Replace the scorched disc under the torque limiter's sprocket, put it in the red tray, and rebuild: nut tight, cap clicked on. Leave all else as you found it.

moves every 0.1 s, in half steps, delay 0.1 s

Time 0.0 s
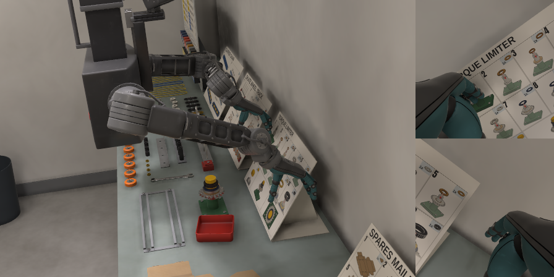C524 R545701588499600500599501516096t515488623i521606624m504606625r487607622e447613550 L526698696499600501401499484096t515512623i521394624m504394625r487393622e485657782

hold
R500496500 L500496500
R500488500e500488500 L500488500e500488500
R500476500e500476500 L500476500e500476500
R500464500e500464500 L500464500e500464500
R500456500e498458501 L500456500e500458500
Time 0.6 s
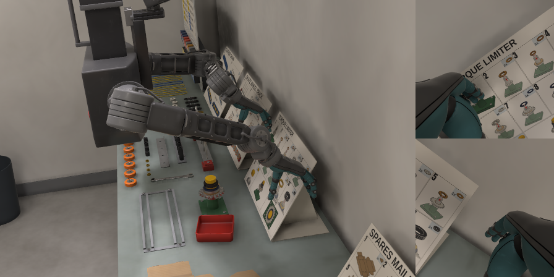C524 R545698588499600500599501516096t515488623i521606624m504606625r487607622e447610550 L526695696499600501401499484096t515512623i521394624m504394625r487393622e485654782

R500448500e498452501 L500448500e502454499
R500450500e498452501 L500450500e502454499
R500454500e500456500 L500454500e500456500
R500458500e502458499 L500458500e500458500
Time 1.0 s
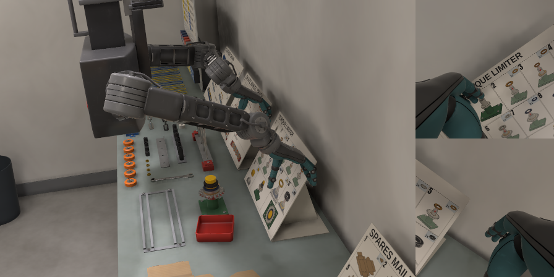C524 R545688588499600500599501516096t515488623i521606624m504606625r487607622e446601550 L526685696499600500401499484096t515512623i521394624m504394625r487393622e485645782

R500454500e500454500 L500454500e500454500
R500454500e500454500 L500454500e500454500
R500454500e500454500 L500454500e500454500
R500456500e500456500 L500456500e500454500
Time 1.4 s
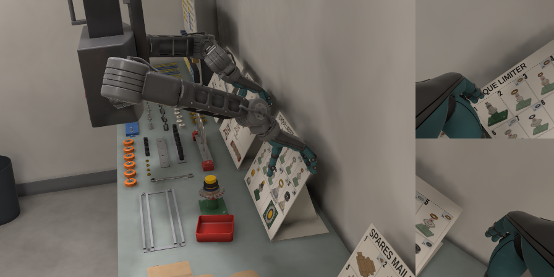C524 R545679588499600500599501516096t515488623i521606624m504606625r487607622e446591550 L526675696499600501401499484096t515512623i521394624m504394625r487393622e485636782

R500458500e502458499 L500460500e500456500
R500456500e500456500 L500458500e500456500
R500456500e500456500 L500456500e500456500
R500456500e500456500 L500454500e500456500
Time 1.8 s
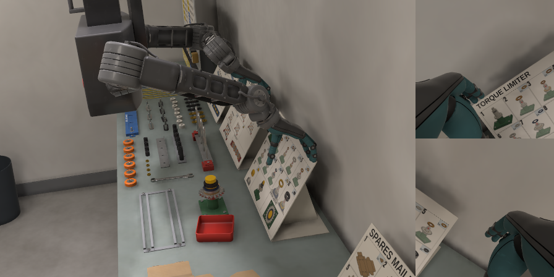C524 R545670588499600500599501516096t515488623i521606624m504606625r487607622e446582550 L526667696499600501401499484096t515512623i521394624m504394625r487393622e485626782

R500458500e502456499 L500456500e500456500
R500454500e500454500 L500454500e500454500
R500454500e500454500 L500456500e500456500
R500460500e502458499 L500462500e500458500
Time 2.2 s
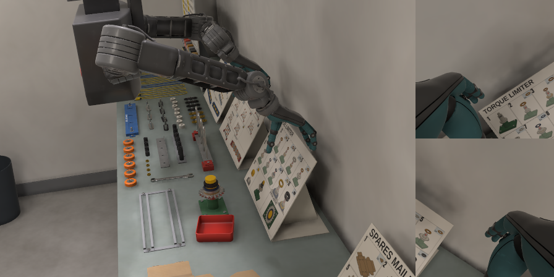C524 R545661588499600500599501516096t515488623i521606624m504606625r487607622e446573550 L526657696499600501401499484096t515512623i521394624m504394625r487393622e485617782

R500472500e503466498 L500472500e498464501
R500486500e503482498 L500486500e498478501
hold
L500500500
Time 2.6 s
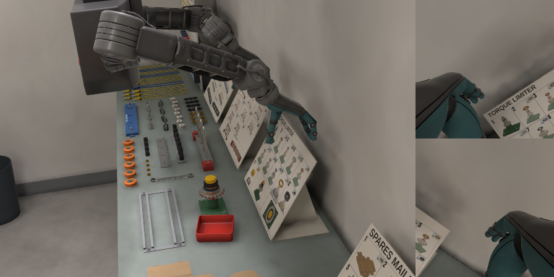C524 R545654588499600500599501516096t515488623i521606624m504606625r487607622e447566550 L526651696499600501401499484096t515512623i521394624m504394625r487393622e484610782

hold
hold
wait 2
Ri501500500r500492501
Ri502500500m501500500r500462496
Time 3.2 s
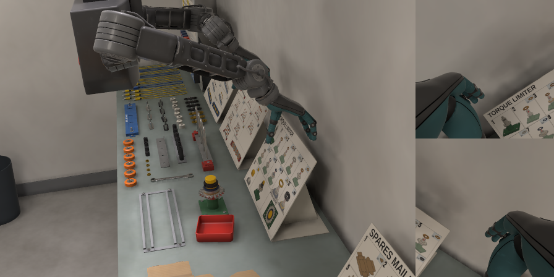C524 R545654588499600500599501516096t515488623i521606624m504606625r487607622e447566550 L526651696499600501401499484096t515512623i521394624m504394625r487393622e485610782

Rm502500500r502437471
Rm502500500r502447450
Ri501500500r503474454
Rr501496474
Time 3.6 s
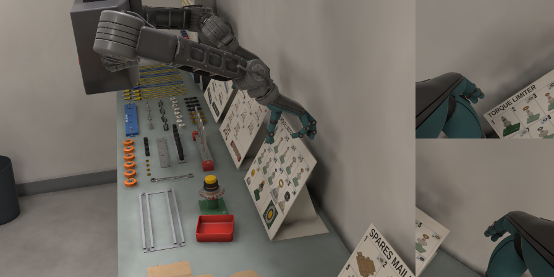C524 R545654588499600500599501516096t515488623i523606624m506606625r489544594e447566550 L526651696499600501401499484096t515512623i521394624m504394625r487393622e485610782

hold
Rr500501496
hold
Li501500500r500508501
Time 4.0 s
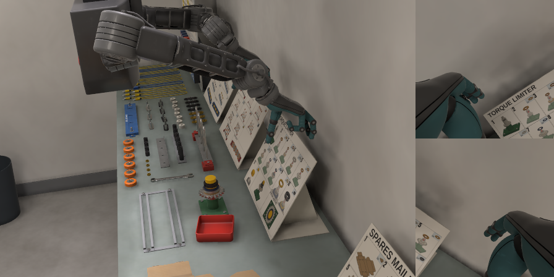C524 R545654588499600500599501516096t515488623i524605624m506606625r490540567e447566550 L526651696499600501401499484096t515512623i521394624m504394625r487393622e485610782

Li502500500m501500500r500538496
Li502500500m502500500r502563471
Lr502553450
Lr503526455
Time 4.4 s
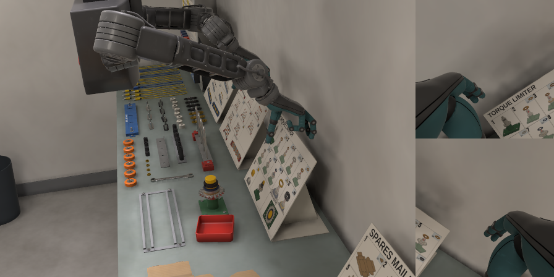C524 R545654588499600500599501516096t515488623i524605624m506606625r490540566e447566550 L526651696499600501401499484096t515512623i523394624m505394625r488448605e485610782

Lr501504474
hold
Lr500499495
R498502501
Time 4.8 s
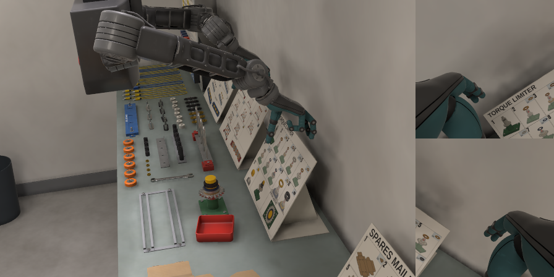C524 R545654588499600500599501516096t515488623i524605624m506606625r490540566e447566550 L526651696499600501401499484096t515512623i523394624m506394625r490460568e485610782

R494510506499496503500 Lr500500499
R487526517498492504500
R477546528497486507500e508536490
R465566543497480511500e510552486
